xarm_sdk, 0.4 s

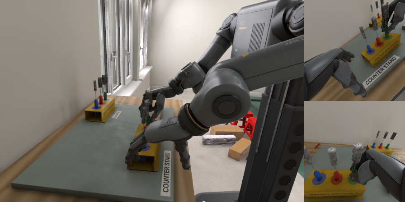R 535 141 117, 30 40 -86, 85 -52 5, 7, tips 17 33 123, 24 56 125, 6 58 124, -13 42 56. L 523 376 117, -2 -17 -99, -92 40 -5, 96, tips 17 13 122, 30 -110 122, 6 -106 126, -19 -115 118. Base. Camera 593 757 390, -10 -94 -32, -99 10 4
right.set_servo_cartesian([535.2, 140.8, 117.0, 176.4, -30.0, 60.6])
right.set_gripper_position(63)
right.move_thumb(16.8, 33.2, 123.3)
right.move_index(24.3, 55.7, 124.7)
right.move_middle(5.6, 57.9, 124.3)
right.move_ring(-13.5, 41.9, 56.5)
left.set_servo_cartesian([522.7, 376.0, 116.5, -177.1, -9.1, -113.9])
left.set_gripper_position(850)
left.move_thumb(17.2, 12.6, 121.8)
left.move_index(29.5, -110.3, 121.7)
left.move_middle(5.6, -106.2, 125.8)
left.move_ring(-18.8, -114.9, 118.4)
base.move(0.0, 0.0, 0.0)

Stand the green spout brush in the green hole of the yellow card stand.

right.set_servo_cartesian([535.5, 141.1, 98.8, 176.5, -30.0, 60.6])
right.set_gripper_position(0)
right.move_thumb(18.7, 51.7, 117.0)
right.move_index(23.3, 46.6, 121.3)
right.move_middle(5.6, 49.9, 120.7)
right.move_ring(-13.3, 42.0, 56.4)
left.set_servo_cartesian([522.9, 375.9, 116.6, -177.1, -9.1, -113.9])
left.move_thumb(17.3, 12.7, 121.8)
left.move_index(29.8, -114.2, 119.4)
left.move_middle(5.6, -106.8, 125.4)
left.move_ring(-19.0, -115.0, 118.4)
